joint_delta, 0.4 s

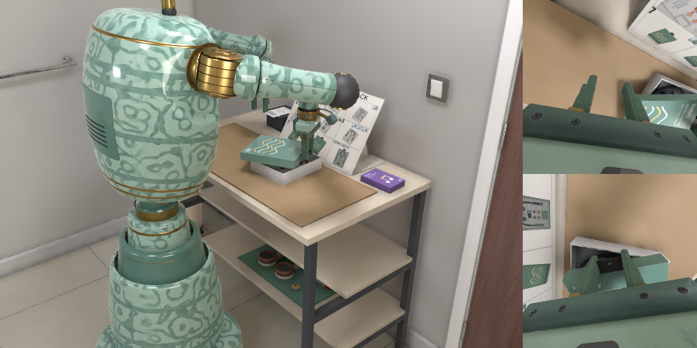R joints 87 29 -102 96 102 -89 -22, 482 -122 83, 0 -1 -100, -88 -47 1, 34. L joints 88 35 -90 97 111 -101 -73, 511 160 151, 1 0 -100, 23 -97 0, 40. Torso joints 274. Base. Camera -641 -1323 844, 55 70 -45, 79 -62 -1

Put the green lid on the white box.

R480425542390514472152493 L500500500500500500499500 B500500500
